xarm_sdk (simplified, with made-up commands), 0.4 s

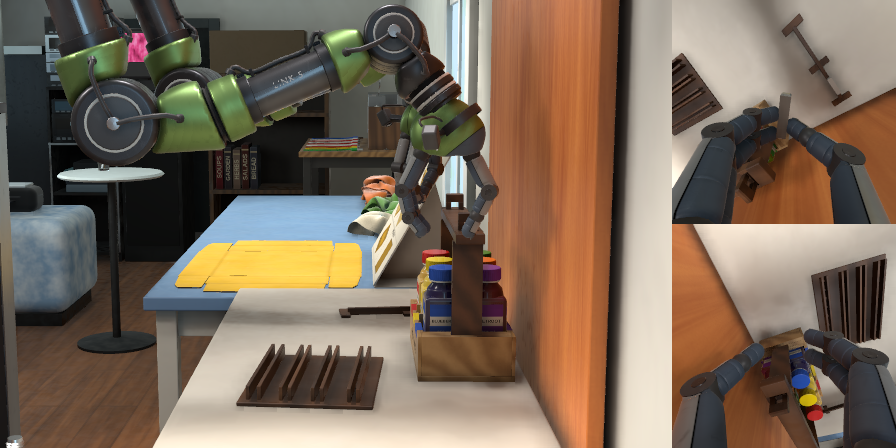R 580 -182 223, -1 1 -100, -97 25 1, 41, tips 0 -30 146, 12 28 147, -12 28 147. L 566 189 216, -9 -5 -99, 62 78 -9, 5, tips 0 10 145, 12 -12 146, -12 -12 146. Base. Camera 475 -1487 425, -2 99 -15, 100 2 0
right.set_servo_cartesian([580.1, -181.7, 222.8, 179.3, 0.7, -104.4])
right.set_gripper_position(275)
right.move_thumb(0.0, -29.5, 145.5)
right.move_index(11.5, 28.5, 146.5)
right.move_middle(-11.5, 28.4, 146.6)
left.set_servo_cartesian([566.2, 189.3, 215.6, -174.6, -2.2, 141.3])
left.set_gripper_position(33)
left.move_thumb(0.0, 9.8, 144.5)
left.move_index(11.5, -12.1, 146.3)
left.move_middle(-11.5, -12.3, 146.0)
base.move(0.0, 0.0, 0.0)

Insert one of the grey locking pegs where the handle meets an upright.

right.set_servo_cartesian([579.9, -182.1, 222.8, 179.3, 0.7, -104.4])
right.set_gripper_position(277)
right.move_thumb(0.0, -29.3, 145.5)
right.move_index(11.5, 28.3, 146.4)
right.move_middle(-11.5, 28.2, 146.5)
left.set_servo_cartesian([609.6, 78.0, 269.2, -175.2, 1.4, 110.6])
left.set_gripper_position(0)
left.move_thumb(0.0, -0.7, 139.6)
left.move_index(11.5, -2.8, 142.6)
left.move_middle(-11.5, -3.1, 142.4)
base.move(0.0, -0.2, 0.0)
